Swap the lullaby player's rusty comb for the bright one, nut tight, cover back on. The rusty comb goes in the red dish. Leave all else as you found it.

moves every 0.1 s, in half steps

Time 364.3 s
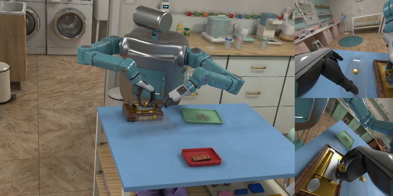C523 R516700700500600500598500519030t515524624i524569626m507569626e437655734 L540687667459587529559501580068t515509624i515397625m506456574e627669716

R498500501500388500500e602510467
R498500501499386503500
R500500500499386503500e626476484
R500500500499386503500
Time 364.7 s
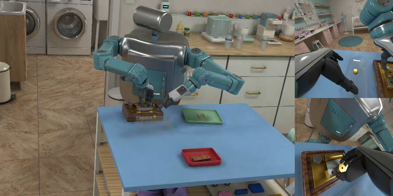C523 R516700700501600501552499585030t515524624i524569626m507569626e460655729 L540687667459587529559501580068t515509624i515397625m506456574e627669716

R498498501499406503500
R498500501499450503500
R497500499
hold
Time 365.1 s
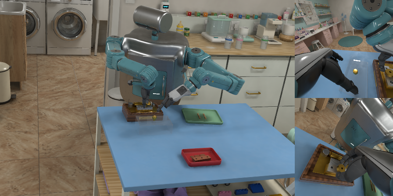C523 R516700700501600501512499599030t515524624i524569626m507569626e473654729 L540687667459587529559501580068t515509624i515397625m506456574e627669716

hold
Rt500506500i500494500m500494500
hold
Rt500503500i500494500m500494499
